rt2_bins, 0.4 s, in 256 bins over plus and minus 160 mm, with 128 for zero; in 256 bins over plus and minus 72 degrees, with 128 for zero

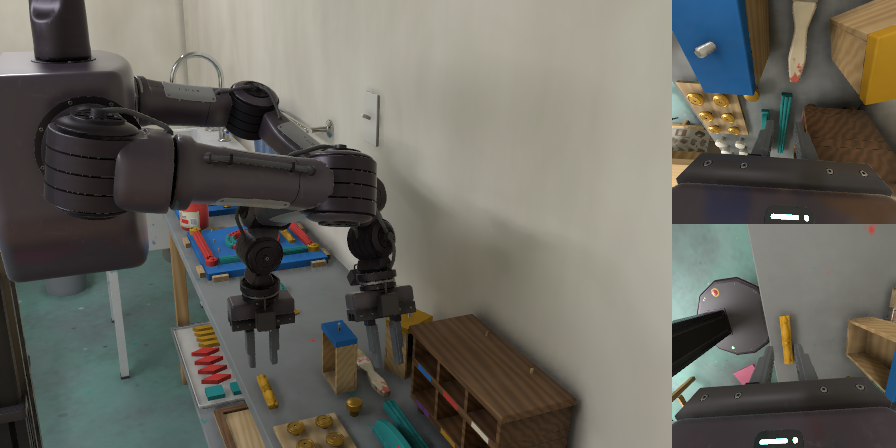R 325 47 72, 0 0 -100, 100 -4 0, 29. L 516 -73 98, 0 -40 -91, 100 -1 0, 28. Base. Camera 65 -1002 719, 33 88 -34, 94 -35 0

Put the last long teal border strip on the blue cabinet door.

0 128 128 128 128 128 128 189 129 121 90 128 128 128 191 128 128 128
